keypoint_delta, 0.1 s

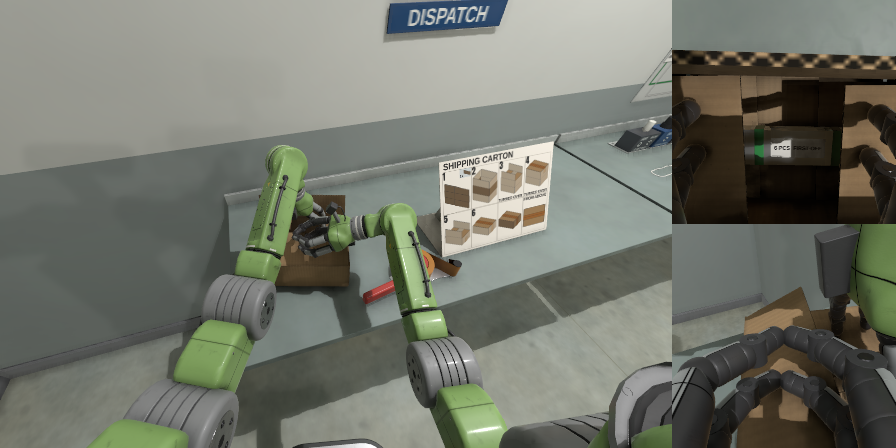R -93 532 461, -92 38 10, 11 0 99, 0, tips 19 -6 146, 18 7 147, -18 4 145, -18 -9 147. L -106 576 556, 1 98 21, 100 -1 -1, 119, tips 18 68 147, 18 -68 147, -18 -69 146, -18 69 147. Base. Camera 694, 0 72 70, 100 0 0

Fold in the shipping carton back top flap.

R496524488504499534510499533t500502499i500495498m500498499r500505498 L499504500496499499505499499i500500500m500501501r500498501 B500500500
